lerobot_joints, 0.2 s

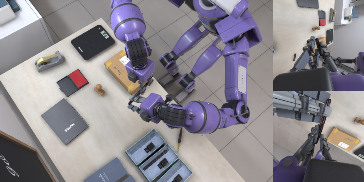R joints 143 43 -83 78 -60 85 -127, 599 115 290, -8 21 -97, 23 -95 -23, 12. L joints 90 70 -24 87 111 -84 49, 676 145 284, 13 -71 -70, 13 -68 72, 13. Torso joints 306. Camera 947 404 1279, -28 -27 -92, -78 62 6
{"right_j1.pos": 142.6, "right_j2.pos": 43.3, "right_j3.pos": -83.5, "right_j4.pos": 78.5, "right_j5.pos": -60.2, "right_j6.pos": 85.2, "right_j7.pos": -127.4, "right_grip.pos": 10, "left_j1.pos": 90.5, "left_j2.pos": 69.6, "left_j3.pos": -24.3, "left_j4.pos": 86.8, "left_j5.pos": 110.7, "left_j6.pos": -84.3, "left_j7.pos": 49.3, "left_grip.pos": 10, "t1.pos": 305.8}

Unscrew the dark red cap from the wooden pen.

{"right_j1.pos": 143.9, "right_j2.pos": 42.5, "right_j3.pos": -85.4, "right_j4.pos": 78.7, "right_j5.pos": -60.6, "right_j6.pos": 85.5, "right_j7.pos": -127.3, "right_grip.pos": 6, "left_j1.pos": 91.5, "left_j2.pos": 69.2, "left_j3.pos": -25.6, "left_j4.pos": 87.3, "left_j5.pos": 109.3, "left_j6.pos": -84.9, "left_j7.pos": 50.5, "left_grip.pos": 6, "t1.pos": 305.4}
